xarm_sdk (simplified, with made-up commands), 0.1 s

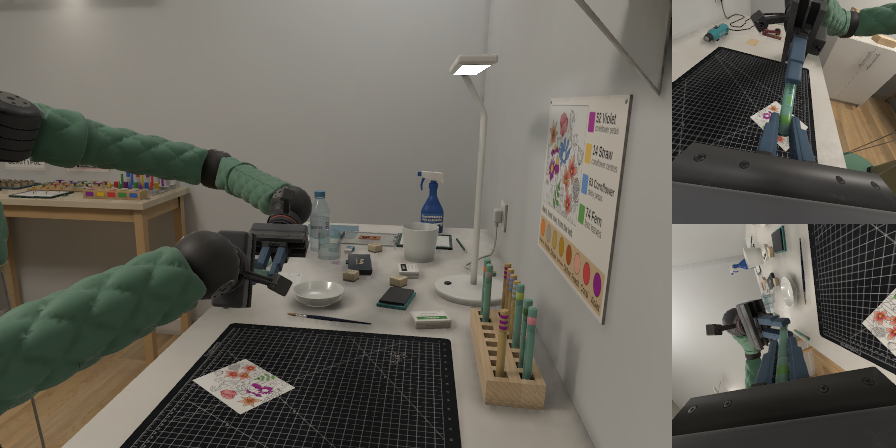R 708 48 183, -2 94 -35, 1 -35 -94, 12. L 707 114 159, 2 -91 -42, -100 -2 0, 15. Base. Camera 997 -750 457, -18 96 -22, 98 19 0
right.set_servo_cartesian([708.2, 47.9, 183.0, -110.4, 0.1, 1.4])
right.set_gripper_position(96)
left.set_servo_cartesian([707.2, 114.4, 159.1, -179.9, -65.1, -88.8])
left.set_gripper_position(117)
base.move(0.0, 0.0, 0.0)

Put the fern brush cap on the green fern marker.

right.set_servo_cartesian([708.5, 45.9, 184.2, -110.2, 0.0, 1.3])
right.set_gripper_position(220)
left.set_servo_cartesian([707.7, 115.9, 158.6, -179.8, -64.9, -88.8])
left.set_gripper_position(2)
